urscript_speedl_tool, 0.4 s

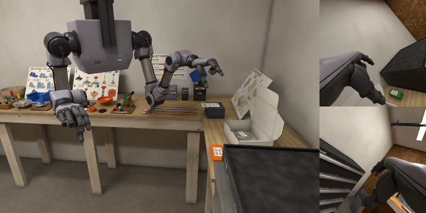R -254 296 569, 41 70 -59, 44 -71 -54, 75, tips 15 2 125, 25 92 125, 5 92 125, -11 40 66, -27 38 60. L 236 197 864, 42 76 -50, -49 65 58, 62, tips 15 6 124, 25 -99 125, 5 -43 74, -11 -40 66, -27 -38 59. Base. Camera 535, -1 35 94, 100 2 0

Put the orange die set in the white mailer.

speedl(in_tool([0.000, 0.000, 0.000, 0.00, 0.00, 0.00]), a=5) # right
rq_move(55) # right
set_thumb([0.000, 0.000, 0.000]) # right
set_index([0.000, 0.000, 0.000]) # right
set_middle([0.000, 0.000, 0.000]) # right
set_ring([0.000, 0.000, 0.000]) # right
set_little([0.000, 0.000, 0.000]) # right
speedl(in_tool([0.000, 0.000, 0.000, 0.00, 0.00, 0.00]), a=5) # left
rq_move(90) # left
set_thumb([0.000, 0.000, 0.000]) # left
set_index([0.000, 0.000, 0.000]) # left
set_middle([0.000, 0.000, 0.000]) # left
set_ring([0.000, 0.000, 0.000]) # left
set_little([0.000, 0.000, 0.000]) # left
set_base([0.005, 0.021, 0.063])
